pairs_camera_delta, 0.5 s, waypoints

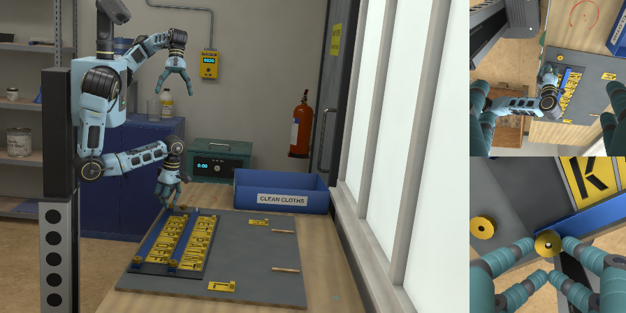R -255 170 1785, -16 95 26, -48 16 -86, 25, tips 18 -20 131, 19 21 132, -19 7 128, -19 -8 128. L -242 -264 1920, -4 99 -11, 99 5 11, 112, tips 19 66 131, 19 -66 131, -19 -66 131, -19 66 131. Base. Camera 652, 7 -97 -23

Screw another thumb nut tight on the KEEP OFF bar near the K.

R: position x=-2 y=+0 z=-12 rotation rx=+2.9 ry=-40.1 rz=-10.0 grip=+11 thumb thumb_x=+0 thumb_y=-6 thumb_z=+0 index index_x=+0 index_y=+5 index_z=-1 middle middle_x=+0 middle_y=+18 middle_z=+3 ring ring_x=+0 ring_y=-17 ring_z=+3 | L: position x=+0 y=+0 z=+0 rotation rx=+0.1 ry=+0.0 rz=+0.0 | base forward=+0 left=+0 turn_left=+0.0
